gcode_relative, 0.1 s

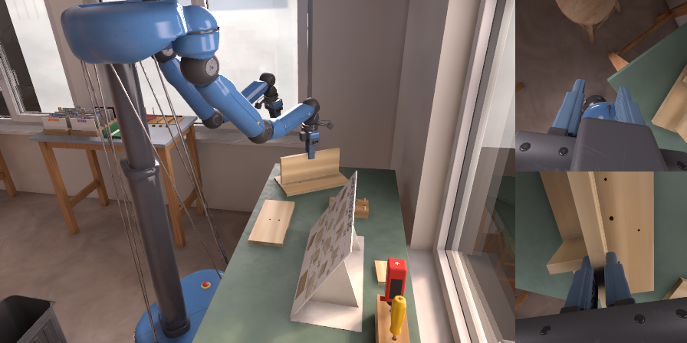R 600 -23 930, 0 -1 -100, -18 -98 1, 15. L 594 261 1003, 20 2 -98, 3 -100 -1, 39. Base. Camera -265 -1304 1648, 38 81 -46, 89 -45 -6

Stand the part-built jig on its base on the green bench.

T1 G91 G1 X0.2 Y0.1 Z-0.5 A0.0 B0.0 C0.0 S0.1
